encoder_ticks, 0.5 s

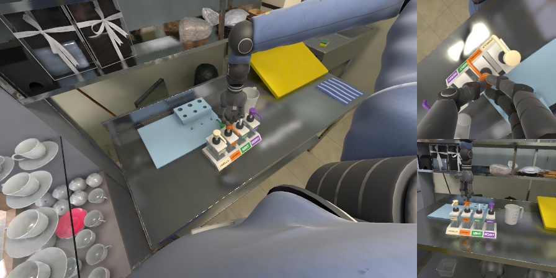R joints 116 58 -124 130 -73 2 99, 569 -342 242, 1 0 -100, 52 86 1, 0, tips 0 -11 177, 15 8 178, -15 8 178. Torso joints 850. Head -24 53. Camera 124 -38 806, 55 -24 -80, -40 -92 0
3367,2713,639,3531,1221,2075,3179,0,0,-11,177,15,8,178,-15,8,178,850,1780,2654

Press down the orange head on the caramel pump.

3350,2711,637,3527,1230,2059,3177,1,0,5,169,15,-4,172,-15,-5,173,850,1780,2653
